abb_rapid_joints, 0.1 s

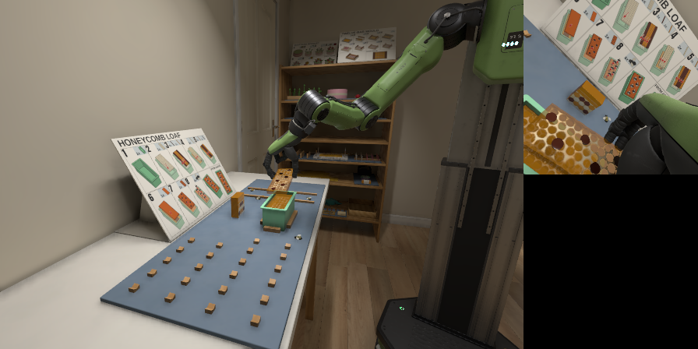R joints 17 36 82 -94 56, 463 -503 141, -23 0 -97, 34 -94 -8, 52, tips 15 12 125, 23 79 126, 6 79 125, -10 42 56. Torso joints 851. Base. Camera 1085 -89 330, -76 -61 -25, -62 78 -1
MoveAbsJ [16.7,35.6,81.6,-94.2,56.0], vmax, fine, tool0;
g_MoveTo 52.0;
Set_thumb [15.2,12.0,124.6];
Set_index [23.3,78.9,125.5];
Set_middle [5.8,79.0,125.0];
Set_ring [-10.0,42.1,56.2];
Set_torso [851.2];
Set_base [0.0,0.0,0.0];

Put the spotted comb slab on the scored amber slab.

MoveAbsJ [16.9,35.7,82.0,-94.6,55.9], vmax, fine, tool0;
g_MoveTo 37.0;
Set_thumb [16.1,30.4,122.5];
Set_index [22.7,69.8,124.4];
Set_middle [5.6,69.9,123.2];
Set_ring [-10.0,41.8,56.7];
Set_torso [841.2];
